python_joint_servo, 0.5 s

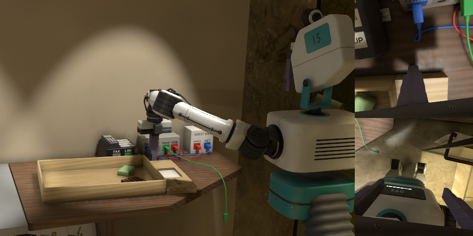R joints 154 18 -85 84 154 -114 84, 215 -50 359, 0 0 -100, 0 -100 0, 128. L joints -49 122 42 82 112 -82 17, 488 441 23, 0 0 -100, 6 -100 0, 0. Torso joints 204. Base. Camera -1368 1054 642, 91 -35 -22, -35 -94 4
right.servo_j([2.695, 0.306, -1.483, 1.460, 2.683, -1.983, 1.468])
right.gripper.move(0.128)
left.servo_j([-0.849, 2.136, 0.737, 1.435, 1.959, -1.436, 0.303])
left.gripper.move(0.000)
torso.move(0.204)
base.move(0.000, 0.000, 0.000)

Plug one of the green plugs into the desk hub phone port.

right.servo_j([2.696, 0.306, -1.483, 1.461, 2.683, -1.983, 1.468])
left.servo_j([-0.786, 2.077, 0.717, 1.550, 1.929, -1.449, 0.362])
